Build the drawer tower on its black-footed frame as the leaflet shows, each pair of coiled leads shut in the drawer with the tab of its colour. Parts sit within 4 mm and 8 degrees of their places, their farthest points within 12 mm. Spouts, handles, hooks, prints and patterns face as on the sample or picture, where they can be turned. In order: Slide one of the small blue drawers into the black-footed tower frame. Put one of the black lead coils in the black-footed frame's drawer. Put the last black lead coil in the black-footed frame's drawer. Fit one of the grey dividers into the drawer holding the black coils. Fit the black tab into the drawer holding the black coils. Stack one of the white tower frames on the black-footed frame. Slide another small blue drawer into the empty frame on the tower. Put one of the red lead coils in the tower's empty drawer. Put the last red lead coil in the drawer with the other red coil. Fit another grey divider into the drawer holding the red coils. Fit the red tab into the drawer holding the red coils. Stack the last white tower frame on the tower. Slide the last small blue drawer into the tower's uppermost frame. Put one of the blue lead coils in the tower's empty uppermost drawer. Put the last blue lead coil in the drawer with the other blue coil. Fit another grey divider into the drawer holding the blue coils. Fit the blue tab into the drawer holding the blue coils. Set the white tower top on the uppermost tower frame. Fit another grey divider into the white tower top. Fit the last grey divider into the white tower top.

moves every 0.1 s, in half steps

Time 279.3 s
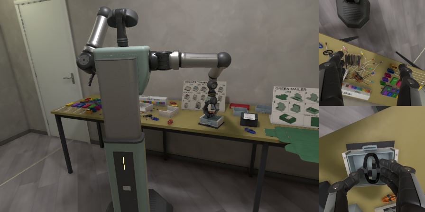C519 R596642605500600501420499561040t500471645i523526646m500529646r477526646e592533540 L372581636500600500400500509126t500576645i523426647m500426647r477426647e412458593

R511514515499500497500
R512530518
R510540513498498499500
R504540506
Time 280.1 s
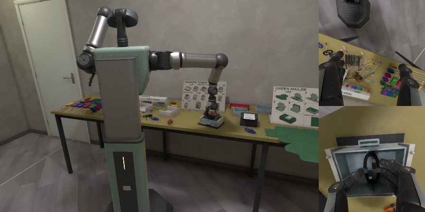C519 R599655609501600500420500560040t500471645i523526646m500529646r477526646e591536551 L372581636500600500400500509126t500576645i523426647m500426647r477426647e412457593

hold
R496500498
hold
Rt500513497i500495499m500492499r500495500
Rt500504499i500498500m500497500r500498500
Rt500499500i500501500m500501500r500500499
Rr500500499
R499500497t500499500i500501500m500501500r500501500
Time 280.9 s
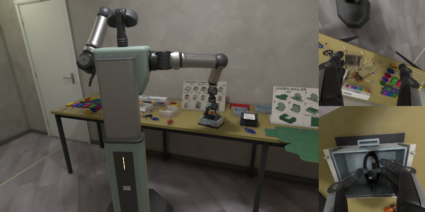C519 R599655609501600500420500560044t500469645i523528646m500530647r477528646e591536551 L372581636500600500400500509126t500576645i523426647m500426647r477426647e413458593

Ri500501500m500501500r500501500
Rt500497500i500503500m500503500r500503500
Rt500497500i500504500m500503500r500504500
Rt500497500i500502500r500503500
Ri500502500m500501500
R498496499502500501500m500499500
R499492497508502508500m500499500r500501500
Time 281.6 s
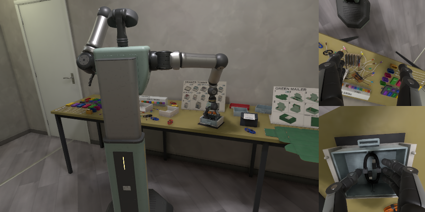C519 R599655609500600501420499560049t500466645i523532646m500533647r477531646e591536551 L372581636500600500400500509126t500576645i523426647m500426647r477426647e412458593

R500490496515502517500
R502490496518502525500
R502490496519500527500r500501501
R501492498515500517500
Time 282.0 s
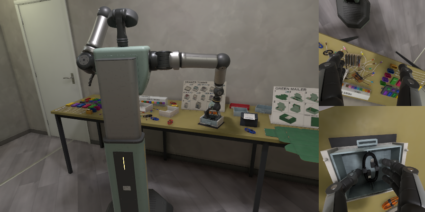C519 R599654608483598514422478559049t500466645i523532646m500532647r477533646e592535543 L372581636500600500400500509126t500576645i523426647m500426647r477426647e412457593

hold
hold
R496496498500500500500
R496496498501500503500t500501500i500499500m500498500r500498500
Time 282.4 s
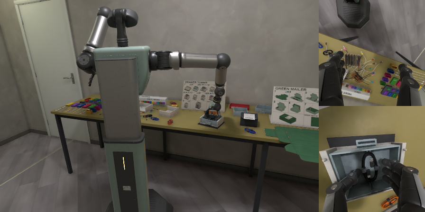C519 R599653609482597515423476559049t500466645i523532646m500532647r477533647e592535542 L372581636500600500400500509126t500576645i523426647m500426647r477426647e412458593

R499496497505500509500t500505500i500495500m500495500r500494500
R499496497510500513500t500508500i500492500m500492500r500491500
R496496500507500509500t500511500i500490500m500490500r500489500
R490498504t500502500i500500501m500499500r500499500
